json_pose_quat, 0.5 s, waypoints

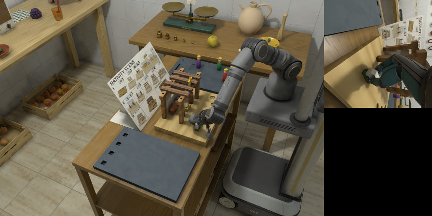R 367 318 68, 0 -50 -87, 100 -1 0, 13, tips 13 26 105, 18 51 106, 3 52 105. Base. Camera 38 1237 1052, 37 -65 -67, -89 -46 -5
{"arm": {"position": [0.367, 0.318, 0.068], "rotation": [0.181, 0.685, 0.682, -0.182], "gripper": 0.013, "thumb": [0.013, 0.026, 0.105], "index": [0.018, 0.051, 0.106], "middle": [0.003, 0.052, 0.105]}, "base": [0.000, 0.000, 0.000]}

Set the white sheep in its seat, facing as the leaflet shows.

{"arm": {"position": [0.366, 0.318, 0.065], "gripper": 0.000, "thumb": [0.014, 0.031, 0.104], "index": [0.018, 0.047, 0.105], "middle": [0.004, 0.051, 0.105]}}
